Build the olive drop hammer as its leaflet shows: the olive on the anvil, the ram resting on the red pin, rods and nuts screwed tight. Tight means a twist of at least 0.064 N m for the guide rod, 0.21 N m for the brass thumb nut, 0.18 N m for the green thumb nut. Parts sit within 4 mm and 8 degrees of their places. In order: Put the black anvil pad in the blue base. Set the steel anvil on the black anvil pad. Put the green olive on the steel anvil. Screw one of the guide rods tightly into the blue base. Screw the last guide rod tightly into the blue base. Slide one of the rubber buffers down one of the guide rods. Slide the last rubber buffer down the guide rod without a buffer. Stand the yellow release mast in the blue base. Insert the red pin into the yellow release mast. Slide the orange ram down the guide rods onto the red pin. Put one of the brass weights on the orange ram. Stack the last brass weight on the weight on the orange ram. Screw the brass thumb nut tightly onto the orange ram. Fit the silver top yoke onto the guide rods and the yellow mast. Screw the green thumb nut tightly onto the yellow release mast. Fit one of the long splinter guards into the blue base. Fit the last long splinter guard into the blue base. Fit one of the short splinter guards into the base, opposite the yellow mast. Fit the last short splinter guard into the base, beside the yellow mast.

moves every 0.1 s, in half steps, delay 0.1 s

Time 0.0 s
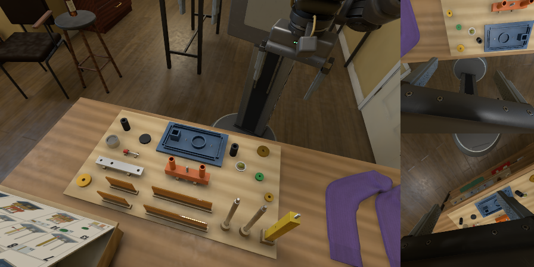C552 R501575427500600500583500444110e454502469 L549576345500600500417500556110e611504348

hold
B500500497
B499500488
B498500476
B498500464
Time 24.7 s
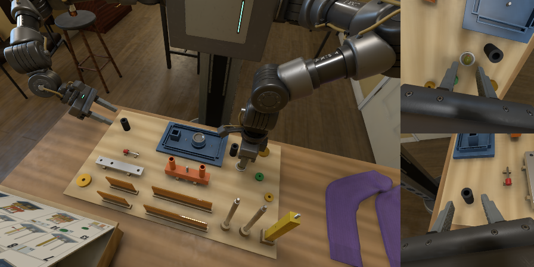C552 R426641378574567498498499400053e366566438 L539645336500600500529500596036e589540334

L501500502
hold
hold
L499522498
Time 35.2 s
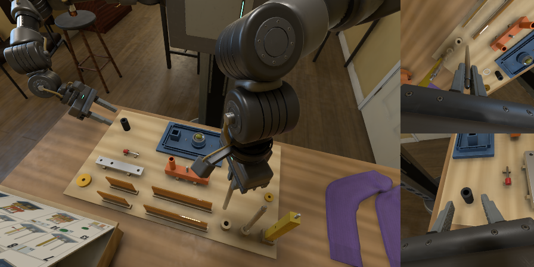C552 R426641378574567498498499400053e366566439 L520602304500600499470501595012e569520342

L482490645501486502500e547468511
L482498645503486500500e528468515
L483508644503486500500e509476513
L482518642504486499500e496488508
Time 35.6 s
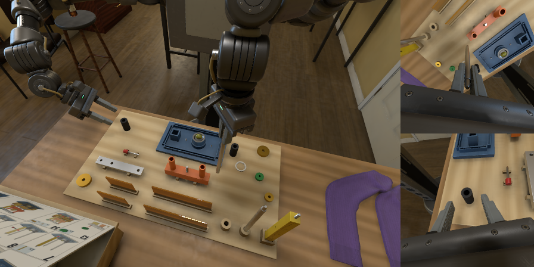C552 R426641378574567498498499400053e366566439 L517601329500600499462501593012e576515344

L484524631502488499500
L487524604502490499500
L492520576
L496512539503496500500
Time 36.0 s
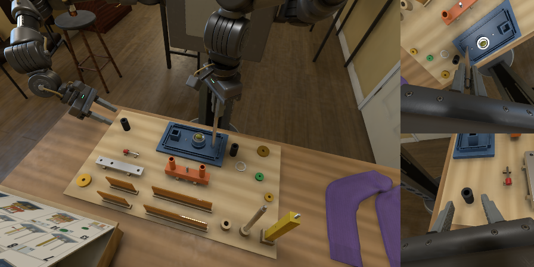C552 R426641378574567498498499400053e366567439 L515606354500600499455501589012e572514345

hold
hold
hold
hold
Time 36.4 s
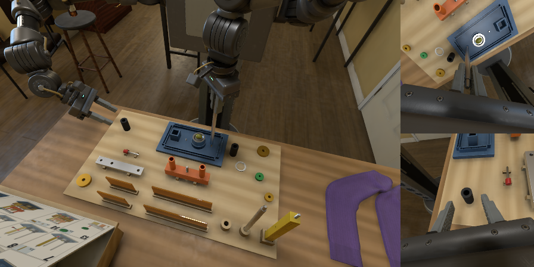C552 R426641378574567498498499400053e366567439 L515606355500600500454500589012e572515345

L501510502
L502520503
L502524503
L501520502
hold
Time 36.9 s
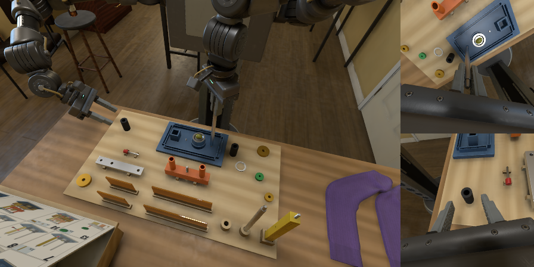C552 R426641378574567498498499400053e366567439 L515610356500600500455500589012e571518343

L501504502
hold
hold
L500502500502550499500e495494503
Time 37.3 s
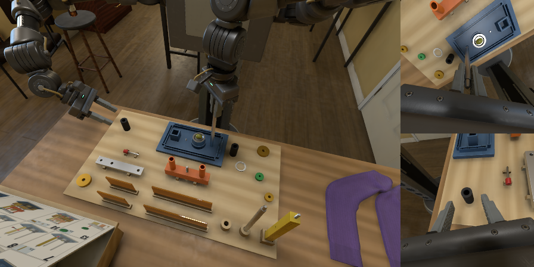C552 R426641378574567498498499400053e366567439 L515611356500600500455500589012e571518343

L500502500502600499500
L500502500500628500500
L500502500499628498500e493488507
L500502500499628498500
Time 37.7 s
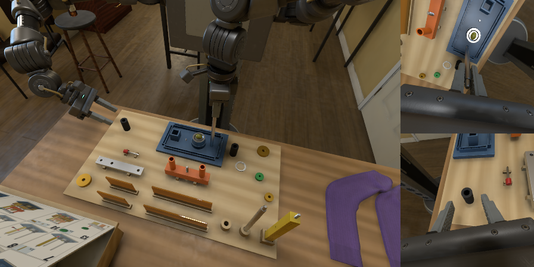C552 R426641378574567498498499400053e366566439 L515611355500600500527500596012e570516344

L500502500499630498500e494486509
L500502500499632498500
L500502500499630498500e494486509
L500502500499632498500
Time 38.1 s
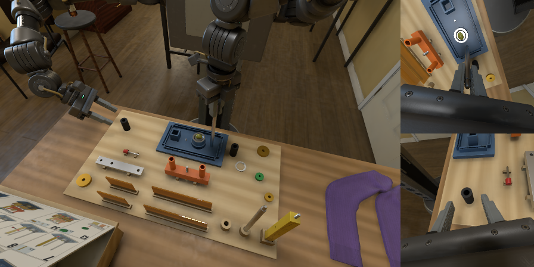C552 R426641378574567498498499400053e366567439 L514611355500600500587500549012e570514345

L500500500499630498500e494486509
L500500500500630500500
L500500500498630501500e495486511
L500500500498632501500
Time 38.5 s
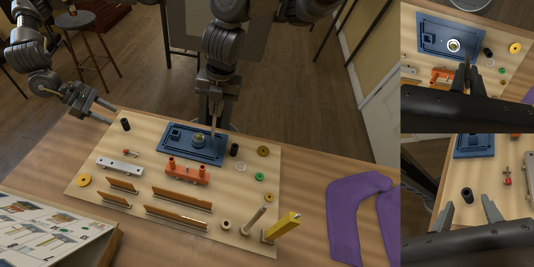C552 R426641378574567498498499400053e366567439 L514611355500600500588500453012e569511347

L500500500498630501500
L500500500498630501500e494488509
L500500500500630500500
L500500500500630500500e495486511
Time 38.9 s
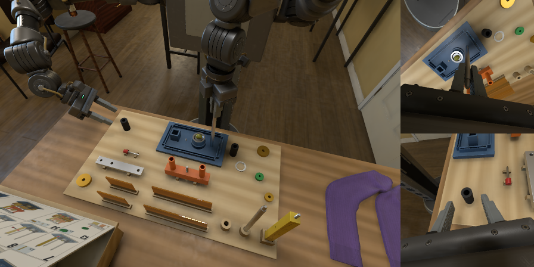C552 R426641378574567498498499400053e366566439 L514611355500600500519500402012e568509349

L500500500500630500500
R500500500 L500500500500628500500e497488510
L500500500501628502500
L500500500501630502500e495486511
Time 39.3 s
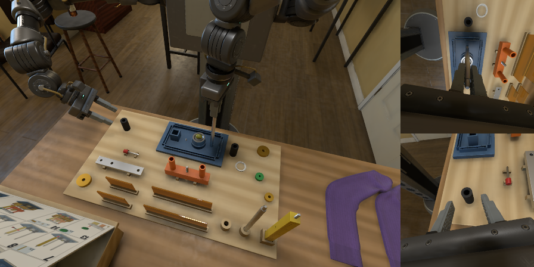C552 R426641378574567498498499400053e366567439 L514611356500600500436500424012e567507351

L500500500500630500500
L500500500500628500500
L502500499500622500500
L500500500500580500500
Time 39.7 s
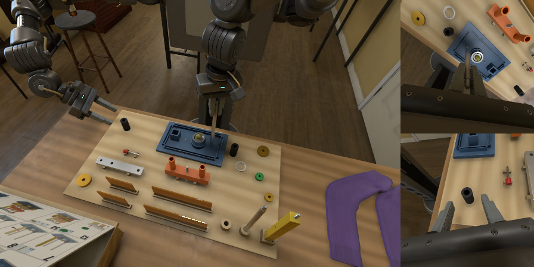C552 R426641378574567498498499400053e366566439 L514611356500600500400500501012e566505353

L500500500500534500500
hold
hold
L500502500500500500510
L500502500500500500507e498496504
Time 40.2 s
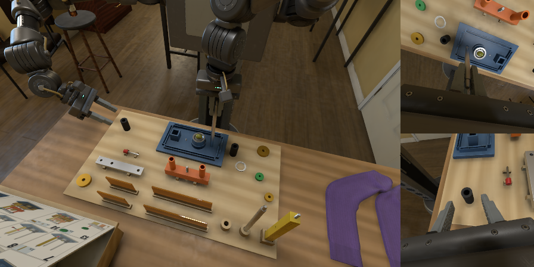C552 R426641378574567498498499400053e366566439 L514611356500600500401500516012e566504353

hold
hold
hold
hold
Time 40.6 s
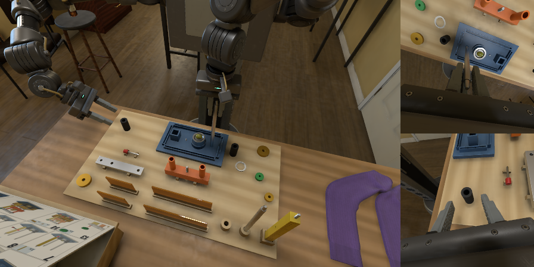C552 R426641378574567498498499400053e366566439 L514611356500600500401500516019e566504353

L502500499500450500500
L502500499500400500500
L500500500500372500500e506510491
L500500500500372500500
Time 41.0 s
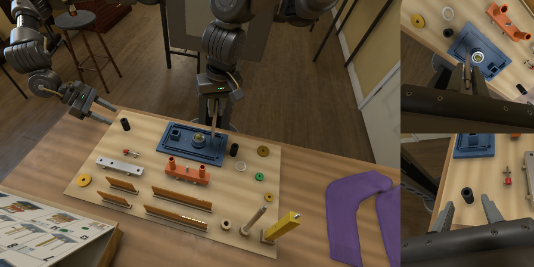C552 R426641378574567498498499400053e366566439 L514611356500600500403500474019e566505352

L500498500500370500500
L500498500500370500500e506510491
L500500500500368500500
L502502499500370500500
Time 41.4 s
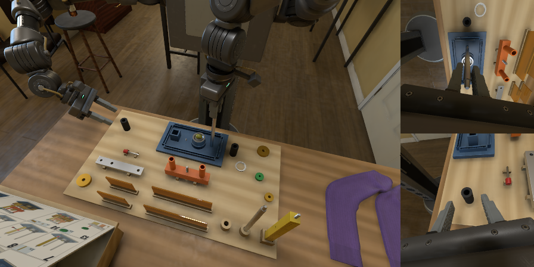C552 R426641378574567498498499400053e366567439 L514611355500600500470500405019e568508350

L500500500500370500500e504510492
L500500500500370500500
L501500502500370500500
L501500502500372500500e503510493
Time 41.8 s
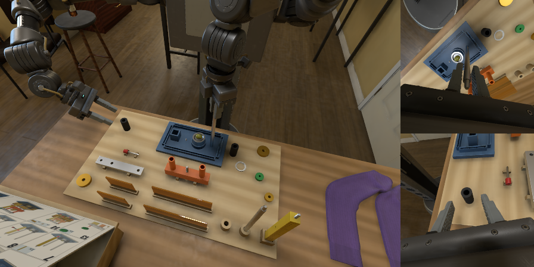C552 R426641378574567498498499400053e366567439 L514611355500600500556500417019e569510348

L500500500500372500500
L500500500499370498500
L500500500499368498500e503510493
L500500500500370500500
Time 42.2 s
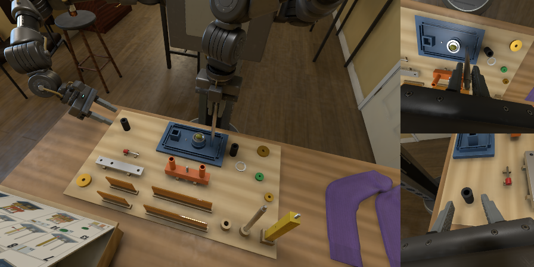C552 R426641378574567498498499400053e366567439 L514611355500600500600500491019e569512347

L500500500500372500500
L500500500500372500500e504508492
L502500499500370500500
L500500500500370500500
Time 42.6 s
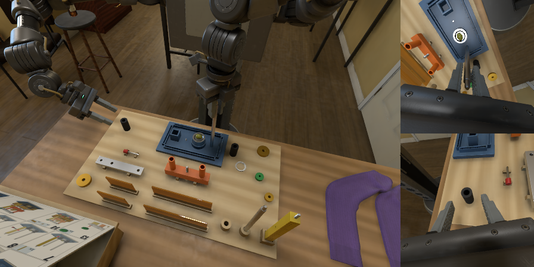C552 R426641378574567498498499400053e366566439 L514611355500600500570500571019e570514345

L501500502500370500500e501510494
L500500500500370500500
L500500500500370500500
L500500500500378500500
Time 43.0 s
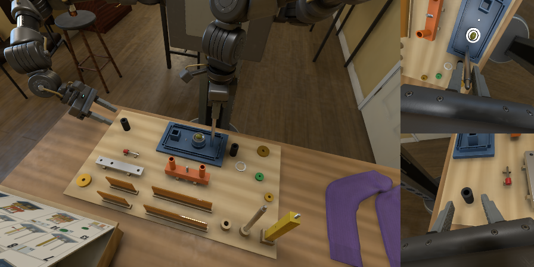C552 R426641378574567498498499400053e366566439 L514611355500600500488500599019e570517343

L500500500500420500500e500504497
hold
L501500502500494500500
hold
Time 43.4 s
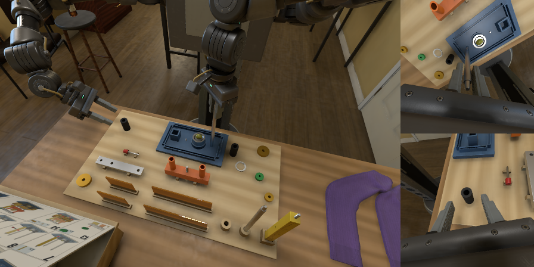C552 R426641378574567498498499400053e366566439 L514611355500600500454500589019e570518343

hold
L500500500500500500482
hold
hold
hold
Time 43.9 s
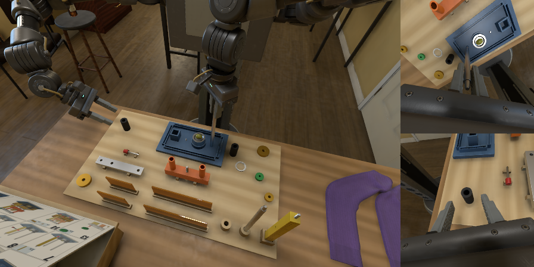C552 R426641378574567498498499400053e366566439 L514611355500600500454500589012e570518343

hold
hold
L500498500500550500500
L502498499500600500500
L502498499500626500500e499486508
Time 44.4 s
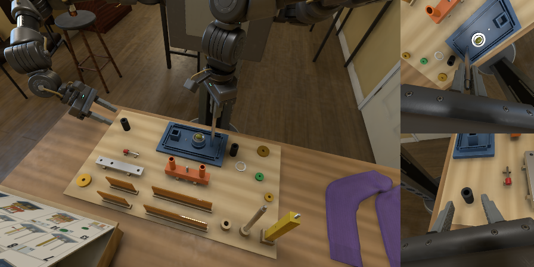C552 R426641378574567498498499400053e366566439 L514611355500600500484500599012e570517343

L500498500500630500500
L500498500500630500500
L500498500500628500500e497486510
L502498499500630500500
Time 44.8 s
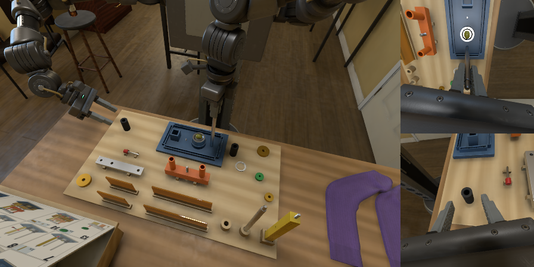C552 R426641378574567498498499400053e366566439 L514611355500600500566500575012e570515345

L502498499500630500500
L500498500500630500500e496486508
L500498500500628500500
L500498500500628500500
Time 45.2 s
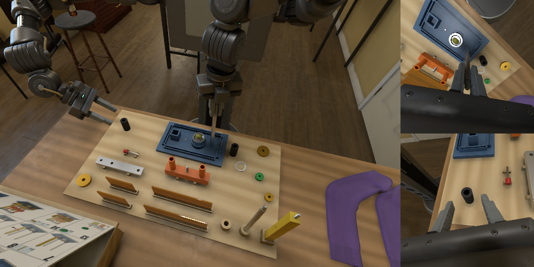C552 R426641378574567498498499400053e366566439 L514611355500600500600500506012e569513346

L502498499500630500500e495488511
L502498499500630500500
L500498500500630500500
L500498500500630500500e495486511
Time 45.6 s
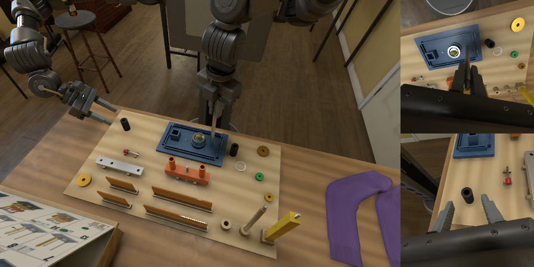C552 R426641378574567498498499400053e366567439 L514611355500600500559500419012e568511348

L502498499500630500500
L500498500500628500500
L500498500500630500500e497486510
L500498500500630500500
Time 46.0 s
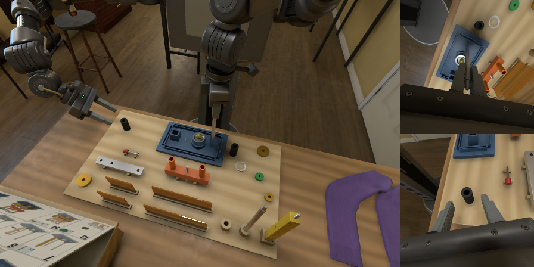C552 R426641378574567498498499400053e366567439 L514611355500600500475500403012e568508350

L500498500500630500500
L500498500500630500500e495486511
L500498500500632500500
L500498500500630500500
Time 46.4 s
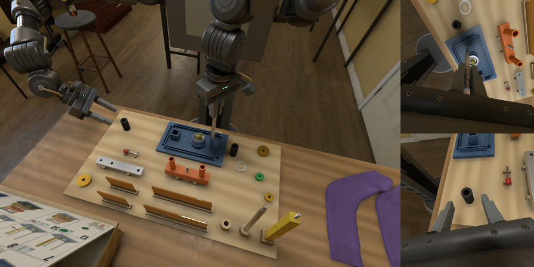C552 R426641378574567498498499400053e366566439 L514611355500600500409500459012e566506352

L502498499500622500500e495488511
L500498500500580500500
L500498500500536500500
hold
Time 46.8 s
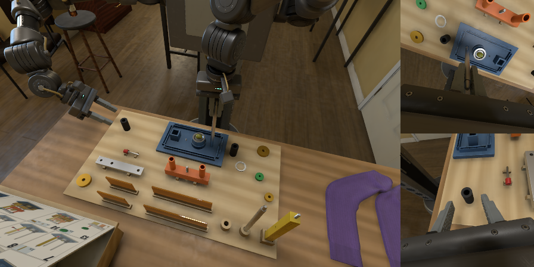C552 R426641378574567498498499400053e366566439 L514611355500600500401500516012e566504353

hold
hold
L500498500500498500510
L500498500500498500507
L500498500500500500500
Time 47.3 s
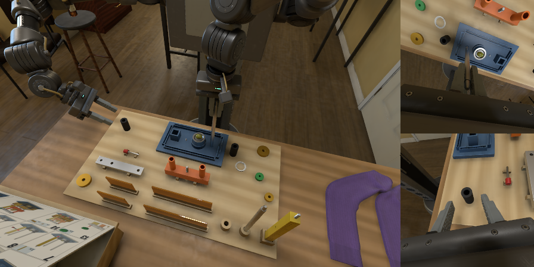C552 R426641378574567498498499400053e366566439 L514611355500600500401500515016e566504353

hold
hold
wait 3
L503500500500450500500
L503500500500400500500
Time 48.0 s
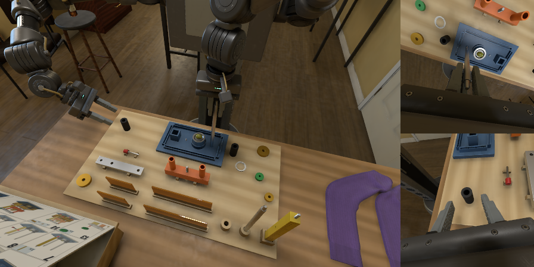C552 R426641378574567498498499400053e366566439 L514611355500600500401500516019e566504353

L500500500500374500500e504510492
L500500500500372500500
L500500500500370500500
L500500500500370500500e506510491
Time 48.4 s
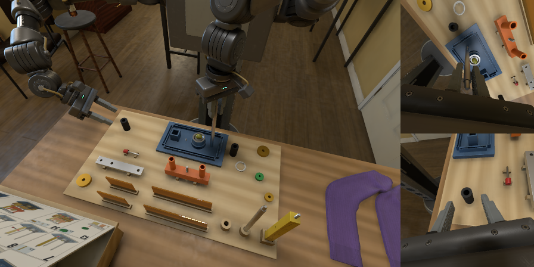C552 R426641378574567498498499400053e366567439 L515611355500600500424500435019e567507351

L500500500500370500500
L500500500500370500500
L500500500500370500500e504510492
L500500500500372500500
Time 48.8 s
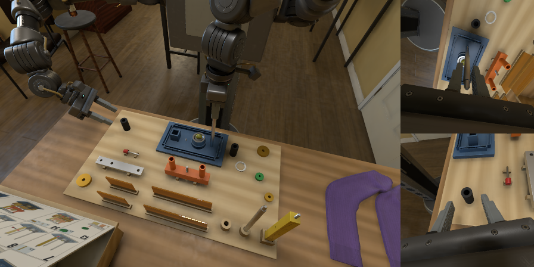C552 R426641378574567498498499400053e366567439 L514611355500600500492500400019e568509349

L501500502500370500500
L501500502500372500500e504510492
L502500499500372500500
L500500500499370498500
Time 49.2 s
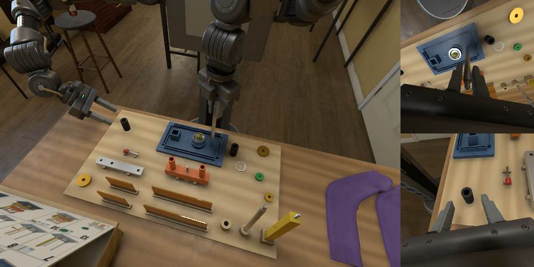C552 R426641378574567498498499400053e366566439 L514611356500600501572500431019e569511347

L500500500499370498500e501510494
L500500500500370500500
L500498500500370500500
L500498500500372500500e503510493
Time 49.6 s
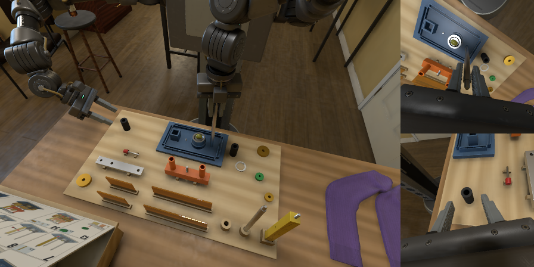C552 R426641378574567498498499400053e366567439 L514611355500600500597500524019e570514346

L500500500500370500500
L500500500500370500500
L501500502500370500500e501510494
L500500500500370500500
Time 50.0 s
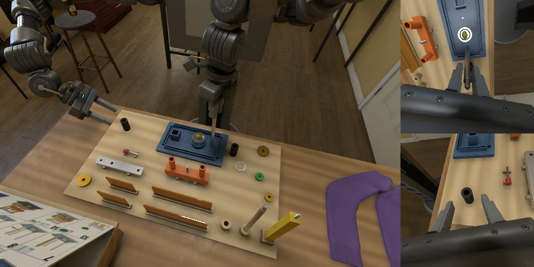C552 R426641378574567498498499400053e366567439 L514611355500600500543500590019e570516344

L500500500500372500500
L500500500500380500500e501510494
L500500500500420500500
L501500502500466500500
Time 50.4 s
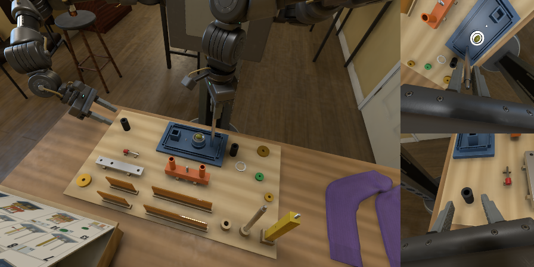C552 R426641378574567498498499400053e366567439 L514611355500600500461500592019e570518343

L501500502
hold
hold
L500500500500500500482
hold
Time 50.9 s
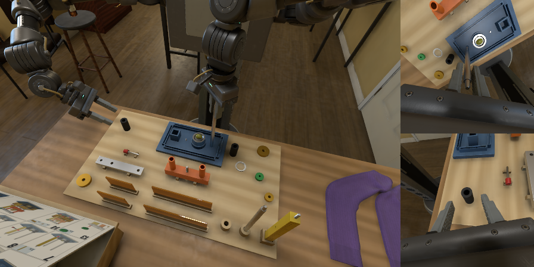C552 R426641378574567498498499400053e366567439 L514611355500600500455500589019e570518343

hold
hold
hold
hold
L502500499500550500500
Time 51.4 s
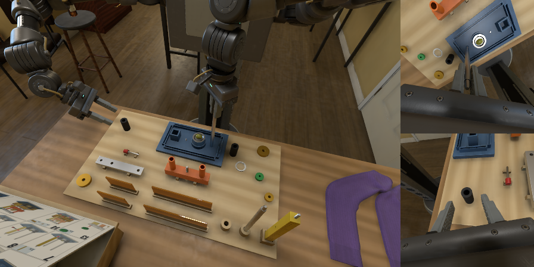C552 R426641378574567498498499400053e366567439 L514611355500600500454500589012e570518343

L502500499500600500500e499490506
L502500499500628500500
L500500500500628500500
L502500499500628500500e496486508
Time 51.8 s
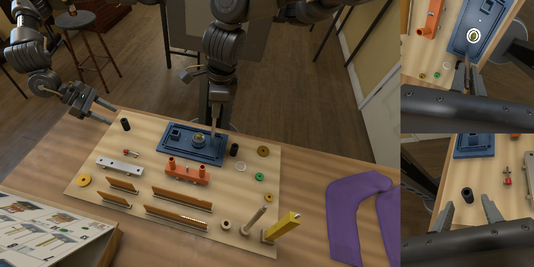C552 R426641378574567498498499400053e366567439 L514611355500600500517500599012e570517344

L502500499500630500500
L500500500500630500500
L502500499500630500500e494488509
L502500499500630500500
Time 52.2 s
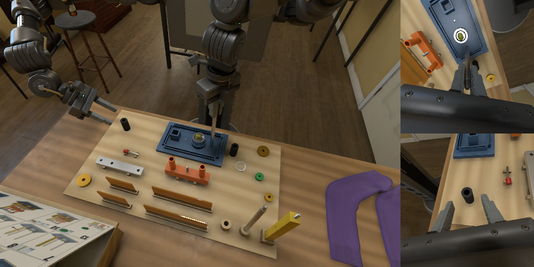C552 R426641378574567498498499400053e366566439 L514611355500600500587500549012e570515345

L502500499500630500500
L500500500500632500500e495488511
L502500499500630500500
L502500499500630500500
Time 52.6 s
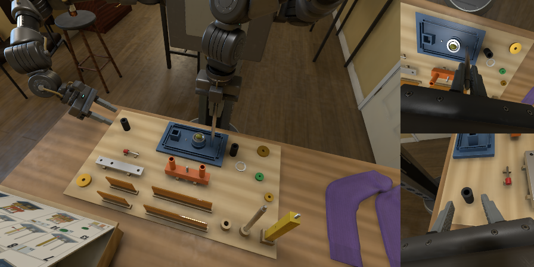C552 R426641378574567498498499400053e366567439 L514611355500600500588500453012e569511347

L500500500500630500500e496488508
L500500500500630500500
L502500499500630500500
L502500499500630500500e497486510
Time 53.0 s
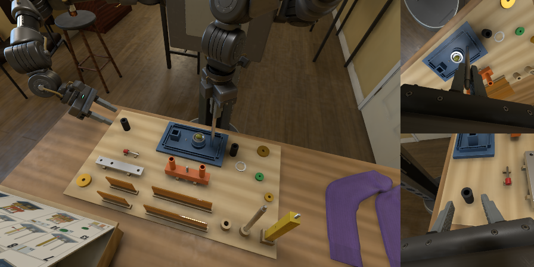C552 R426641378574567498498499400053e366567439 L514611355500600500518500402012e568510349

L500500500500628500500
L500500500500628500500
L502500499500630500500e495488511
L502500499500630500500
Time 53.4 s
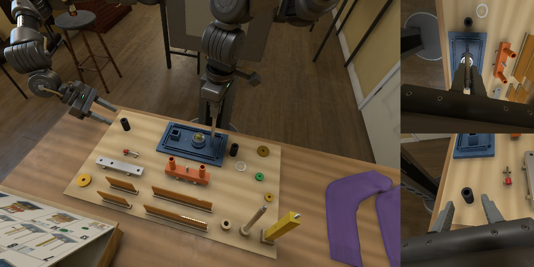C552 R426641378574567498498499400053e366567439 L514611355500600500436500424012e567507351

L500500500500630500500
L500500500500630500500e494488509
L502500499500622500500
L500500500500582500500
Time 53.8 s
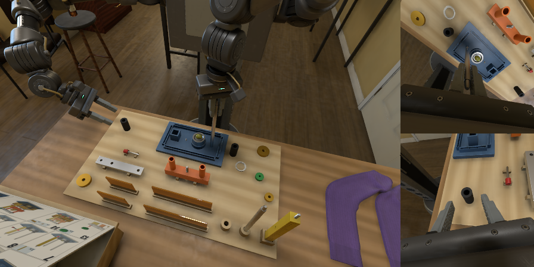C552 R426641378574567498498499400053e366567439 L514611355500600500400500490012e566506352

hold
hold
hold
L502500499500500500510
